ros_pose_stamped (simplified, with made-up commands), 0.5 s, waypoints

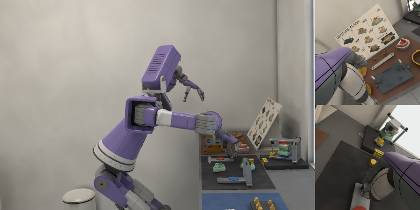R 512 -16 31, 1 1 -100, 97 -24 0, 8, tips 14 34 124, 21 59 125, 4 56 125, -12 52 122. L 319 419 292, 0 0 -100, -100 0 0, 96, tips 15 12 123, 21 -106 124, 4 -106 125, -13 -107 122. Base. Camera 344 -1876 558, -11 99 -12, 99 11 -6
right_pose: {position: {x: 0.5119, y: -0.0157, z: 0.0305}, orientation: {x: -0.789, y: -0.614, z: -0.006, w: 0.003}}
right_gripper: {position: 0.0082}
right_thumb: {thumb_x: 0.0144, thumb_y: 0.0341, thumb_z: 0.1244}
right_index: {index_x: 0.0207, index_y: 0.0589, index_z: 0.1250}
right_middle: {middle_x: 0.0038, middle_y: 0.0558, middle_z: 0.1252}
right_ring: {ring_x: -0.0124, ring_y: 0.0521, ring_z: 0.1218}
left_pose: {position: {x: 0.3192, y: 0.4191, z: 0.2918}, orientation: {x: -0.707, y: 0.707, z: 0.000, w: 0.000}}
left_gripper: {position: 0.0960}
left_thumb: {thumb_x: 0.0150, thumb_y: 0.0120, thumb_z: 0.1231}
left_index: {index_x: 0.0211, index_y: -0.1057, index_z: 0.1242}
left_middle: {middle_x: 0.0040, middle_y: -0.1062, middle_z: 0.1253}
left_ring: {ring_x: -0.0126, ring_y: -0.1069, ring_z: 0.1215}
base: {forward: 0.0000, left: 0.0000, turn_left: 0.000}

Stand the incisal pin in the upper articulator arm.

right_pose: {position: {x: 0.5110, y: -0.0158, z: 0.0293}, orientation: {x: -0.992, y: -0.123, z: -0.001, w: 0.002}}
right_gripper: {position: 0.0000}
right_thumb: {thumb_x: 0.0161, thumb_y: 0.0514, thumb_z: 0.1183}
right_index: {index_x: 0.0201, index_y: 0.0483, index_z: 0.1211}
right_middle: {middle_x: 0.0044, middle_y: 0.0503, middle_z: 0.1230}
right_ring: {ring_x: -0.0124, ring_y: 0.0529, ring_z: 0.1218}
left_pose: {position: {x: 0.3195, y: 0.4190, z: 0.2918}, orientation: {x: -0.707, y: 0.707, z: 0.000, w: 0.000}}
